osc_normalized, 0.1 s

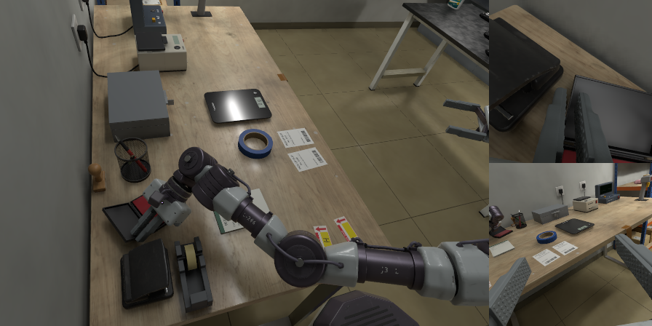R 483 -68 216, 58 81 -10, 82 -57 10, 104. L 396 835 30, -36 72 -59, 90 44 0, 12. Camera 48 768 701, 59 -29 -76, -29 -95 13

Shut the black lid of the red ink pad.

[0.000, 0.000, 0.000, 0.000, 0.000, 0.000, -1.00, -0.004, 0.005, -0.014, -0.094, -0.048, 0.002, 0.77]
